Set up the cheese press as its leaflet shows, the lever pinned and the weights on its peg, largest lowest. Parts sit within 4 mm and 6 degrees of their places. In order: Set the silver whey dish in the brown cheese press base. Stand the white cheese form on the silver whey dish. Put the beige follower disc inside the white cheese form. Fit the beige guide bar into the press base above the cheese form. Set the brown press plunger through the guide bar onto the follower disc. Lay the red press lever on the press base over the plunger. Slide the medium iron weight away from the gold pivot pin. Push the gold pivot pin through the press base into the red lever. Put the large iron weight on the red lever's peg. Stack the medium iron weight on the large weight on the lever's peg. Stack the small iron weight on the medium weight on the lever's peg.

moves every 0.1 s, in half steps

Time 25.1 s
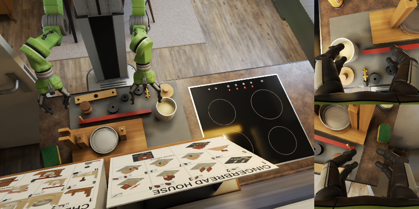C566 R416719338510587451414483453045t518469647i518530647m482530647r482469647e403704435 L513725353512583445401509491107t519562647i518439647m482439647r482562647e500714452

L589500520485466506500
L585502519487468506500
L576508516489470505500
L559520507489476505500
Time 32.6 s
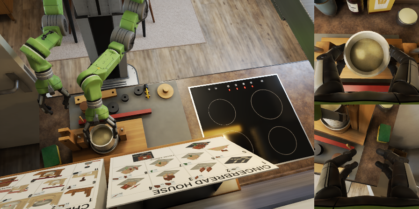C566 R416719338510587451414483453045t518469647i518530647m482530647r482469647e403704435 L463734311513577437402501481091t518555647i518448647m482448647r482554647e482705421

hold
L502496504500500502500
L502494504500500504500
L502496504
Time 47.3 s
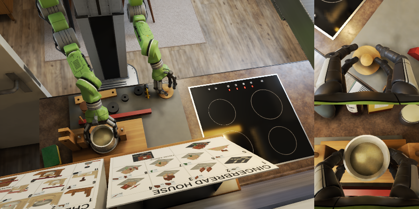C566 R463736312515579440402502479096t519443647i518555647m482556647r482445647e418706416 L540750378542580457429500430038t518527647i518473647m482473647r482527647e496718478

R491452543t500497500i500505500 L498498504t500490497i500515496m500515496r500485496
R487452562t500499500i500503500 Lt500496500i500503500m500503500r500497500
R479450579502498500500 Lt500497501i500503501m500498501r500502501
R469452586504494502500t499506500i500498500m500497500r500503500 Lt500499502
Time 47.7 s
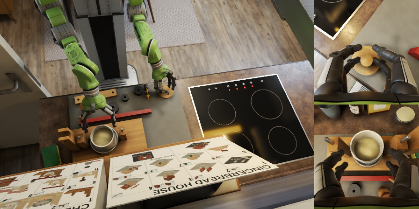C566 R460726323515578440402503479102t519441647i518559647m482559647r482442647e415705424 L540750378542580457429500430024t518521646i518481646m482477646r482523647e496718478

R456460575507486505500t499511500i500492500m500491500r500508500 Lt500495498i500509497m500511496r500488496
R444470559511480509500t500512500i500489500m500488500r500512500 Lt500485494i500522491m500525491r500475491
R432478540513474511500i500489500m500488500r500512500 Lt500483492i500526488m500529488r500471488
R424484525515470510500t500504500i500489500m500488500r500512500 Lt500490496i500515493m500525490r500475490
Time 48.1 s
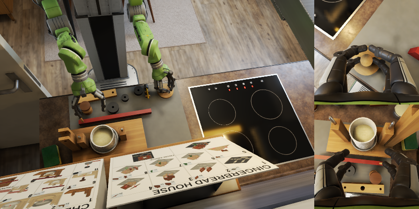C566 R450719336519582447406499466080t519453647i518549647m482548647r482452647e409703432 L540750379542580457429500430000t518509642i518497640m482479646r482521646e496718478

R420490507515466508500t500503500i500489500m500488500r500512500 Lt500510505i500484507m500502501r500498501
R419494495515464508500t500504500i500488500m500488500r500512500
R418496485513466509500t500507500i500488500m500494500r500506500 Lm500503501r500497501
R419498481513466509500t500508500i500495500m500495500r500505500 Lr500495500
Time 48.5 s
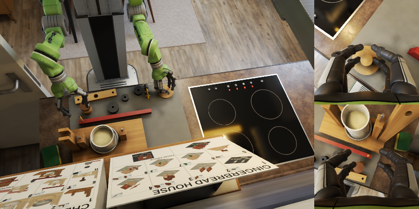C566 R434718336525588460417499444062t519458647i518536647m482535647r482465647e405699428 L540749379542580457429500430019t518518646i518483646m482478647r482522647e496718478

R428500482511470507500t500511500i500495500m500496500r500504500 Li500498500m500505499
R438498487509474505500t500505499i500491498m500490498r500511498 Lm500506499r500494499
R455498491506482503500t500501500i500497500m500498500r500502500
R469498495504488504500t500502500i500498500m500498500r500502500 Lm500507499r500493498
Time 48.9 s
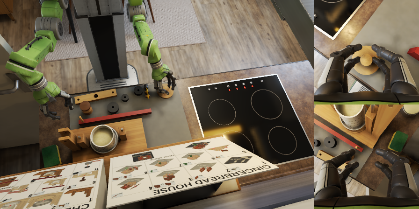C566 R421718333529591472429500429046t519466646i518528646m482528646r482472646e402694421 L540749378542580457429500430021t518519647i518481647m482478648r482521648e496718478

R486498498t500511499i500489498m500489498r500511498 Lm500508498
Rt500502500i500502500m500502500r500498500 Lr500493498
Rt500499500 Lm500509498r500492498
Lm500509497r500492497
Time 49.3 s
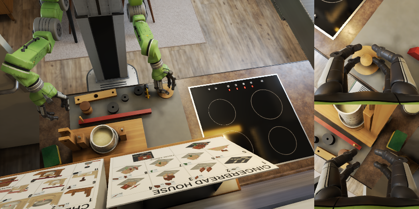C566 R419718333528592473431500428042t519470646i518528646m482528646r482473646e402693419 L540749378542580457429500430021t518519647i518481646m482478648r482521648e496718478

Rm500503501 Lm500510497r500491497
hold
Lm500510497r500490497
R502498502 Lm500511497
Lm500511496r500489496
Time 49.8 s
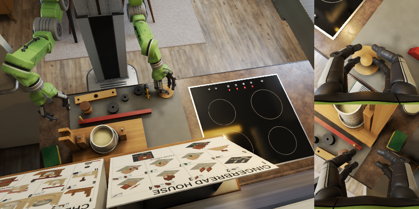C566 R419718333528592473431500428046t519468646i518531646m482531647r482469646e402693419 L540750378542580457429500430021t518519647i518481646m482479647r482521647e496718478

Lm500512496
hold
Lm500513496r500488496
L500490502
L500472500r500487496
L494452499500502500500m500514496
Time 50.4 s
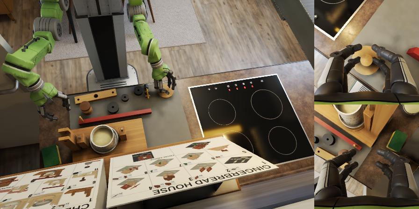C566 R419718333528592473431500428046t519468646i518531646m482531647r482469646e402693420 L540747378542580457429500430021t518519647i518481646m482479647r482521647e496718477

L481440494500504500500r500486496
L462438486500508500500m500515495
L439442477500514502500r500486495
L420446471502520502500r500485495
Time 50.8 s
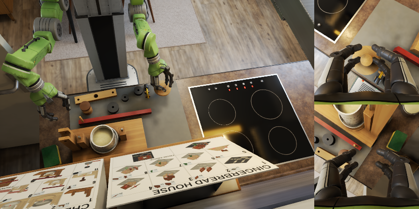C566 R419718333528592473431500428046t519468646i518531646m482531647r482469646e402693420 L532736375540580455425500434021t518519647i518481646m482479647r482521647e498715474

L412446466502522502500m500516495
L407446462502522502500m500516494r500484495
L407448462502522502500
L407452458502524502500m500517494
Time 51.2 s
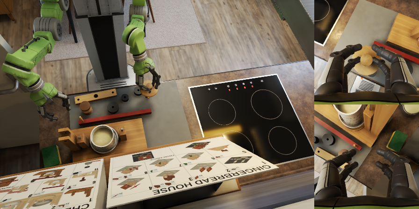C566 R419718333528592473431500428046t519468646i518531646m482531647r482469646e402693420 L513725368532581451416501446021t518519647i518481646m482479647r482521647e499711466

L406458450500524504500r500483494
L409466444500522502500m500517494
L412474437500522502500r500482494
L414478431500524502500m500518494e474486428
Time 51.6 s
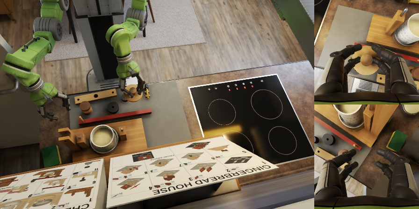C566 R419718333528592473431500428046t519468646i518531646m482531647r482469646e402693420 L494718356524582447408501460021t518519647i518481646m482479647r482521647e496707453

L414480429498524502500e472486429
L414482429498524500500m500518493r500481493e468484433
L414482429496524500500m500519493e467480435
L419486427498524502500e468480433
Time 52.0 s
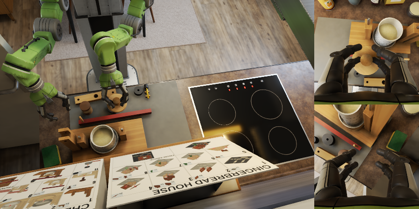C566 R419718333528592473431500428046t519468646i518531646m482531647r482469646e402694420 L476714341515582444403501476021t518519647i518481646m482479647r482521647e489703439

L428488417496524502500r500480493e470478429
L445492408496524502500m500520493e476476428
Re500498498 L467500399496524500500e486480425
L485508403494522501500m500520492r500479493
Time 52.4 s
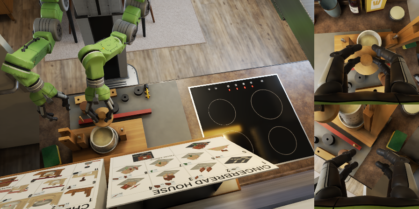C566 R419718333528592473431500428046t519468646i518531646m482531647r482469646e402694420 L463713322505581442400501492021t518519647i518481646m482479647r482521647e484698423

L497516418494518501500m500521492
L503522441496512500500r500479492
L506526467496506500500r500478492
L507522487m500522492
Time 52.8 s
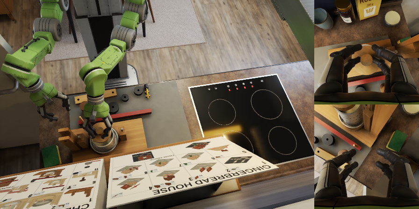C566 R419718333528592473431500428046t519468646i518531646m482531647r482469646e402694420 L462718309500580441400501501021t518519647i518481646m482479647r482521647e483696415

hold
L504502502m500522491r500477491
L502500502m500523491
hold
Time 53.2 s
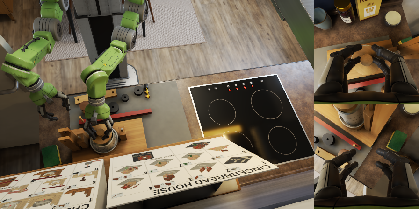C566 R419718333528592473431500428046t519468646i518531646m482531647r482469646e402694420 L463719308500580440400501501021t518519647i518481646m482479647r482521647e484697415

hold
Lr500476491
L500498504m500524490r500476490
hold
hold
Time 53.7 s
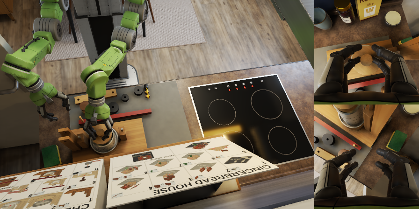C566 R419718333528592473431500428046t519468646i518531646m482531647r482469646e402694420 L463719308500580440400501501021t518519647i518481646m482479647r482521647e484697415

Lm500525490r500475490
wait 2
L502500502500502502500
L504502500m500526489r500475489
L506502499500500502500r500474489
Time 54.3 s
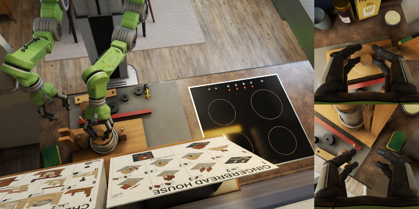C566 R419718333528592473431500428046t519468646i518531646m482531647r482469646e402694420 L463720308499580440400500502021t518519647i518481646m482479647r482520647e484697415

L506502499
L504504500m500527489
L502506502
L502508502
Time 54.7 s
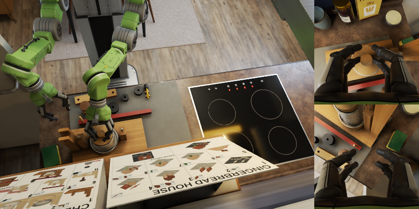C566 R419718333528592473431500428046t519468646i518531646m482531647r482469646e402694420 L463721307499580440400500502021t518519647i518481646m482479647r482520647e484697415

L500508504m500528488r500473488
L500508504
L500508504
L502510504
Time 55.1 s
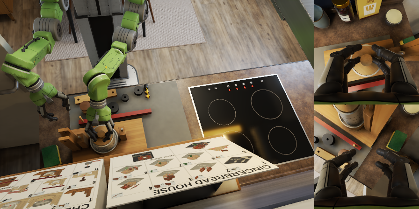C566 R419718333528592473431500428046t519468646i518531646m482531647r482469646e402694420 L463723307499580440400500502021t518519647i518481646m482479647r482520647e484698415

L502510502m500529488
L502510502m500529487r500472488
L500510502
L500508504
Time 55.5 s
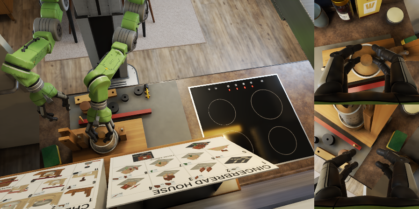C566 R419718333528592473431500428046t519468646i518531646m482531647r482469646e402694420 L463726307499580440400500502021t518519647i518481646m482479647r482520647e485699416

L500508504m500530487r500472487
L502508504r500471487
L502510504
L502508502m500530486
